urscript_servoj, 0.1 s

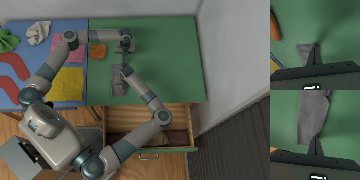R joints 80 12 -91 96 84 -84 34, 540 53 842, -8 7 -99, 75 -65 -11, 2. L joints 79 29 -86 69 99 -91 90, 665 182 846, -28 -17 -95, 75 -65 -10, 2. Torso joints 685. Base. Camera 191 -387 2357, 24 23 -94, 71 -71 1
servoj([1.3894, 0.2106, -1.5956, 1.6735, 1.4688, -1.4633, 0.6021]) # right
rq_move(251) # right
servoj([1.3781, 0.5012, -1.5025, 1.2044, 1.7307, -1.5890, 1.5667]) # left
rq_move(252) # left
set_torso([0.685])
set_base([0.000, 0.000, 0.0000])

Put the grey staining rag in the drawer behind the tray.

servoj([1.3949, 0.2075, -1.6024, 1.6765, 1.4585, -1.4690, 0.6102]) # right
rq_move(221) # right
servoj([1.3794, 0.4940, -1.5017, 1.1930, 1.7320, -1.5917, 1.5627]) # left
rq_move(232) # left
set_base([0.000, 0.000, 0.0003])
